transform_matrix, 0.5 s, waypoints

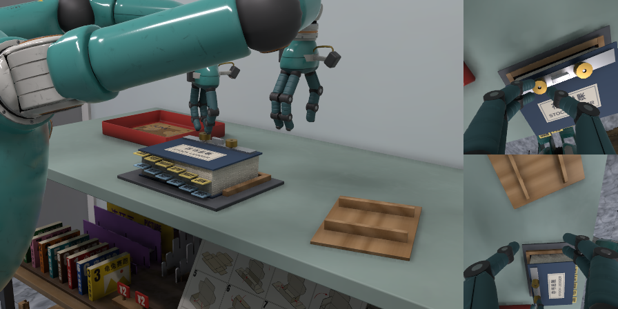R 509 -371 173, 0 0 -100, -100 0 0, 69, tips 0 -43 146, 12 43 146, -12 43 147. L 534 -101 111, 0 1 -100, -41 -91 -1, 17, tips 0 18 146, 12 -17 147, -12 -17 147. Base. Camera -376 -979 406, 72 63 -28, 66 -75 1
right matrix: 0.004 -1.000 -0.004 0.509 -1.000 -0.004 -0.002 -0.371 0.002 0.004 -1.000 0.173; gripper: 0.069; thumb: 0.000 -0.043 0.146; index: 0.012 0.043 0.146; middle: -0.012 0.043 0.147
left matrix: 0.912 -0.410 0.003 0.534 -0.410 -0.912 0.010 -0.101 -0.001 -0.010 -1.000 0.111; gripper: 0.017; thumb: 0.000 0.018 0.146; index: 0.012 -0.017 0.147; middle: -0.012 -0.017 0.147
base: 0.000 0.000 0.000

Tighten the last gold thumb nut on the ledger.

right matrix: 0.013 -1.000 -0.006 0.509 -1.000 -0.013 -0.002 -0.370 0.002 0.006 -1.000 0.173; gripper: 0.070; thumb: 0.000 -0.044 0.146
left matrix: 0.754 0.657 0.002 0.536 0.656 -0.754 0.008 -0.101 0.007 -0.004 -1.000 0.111; gripper: 0.018; index: 0.012 -0.016 0.147
base: 0.000 0.000 0.001
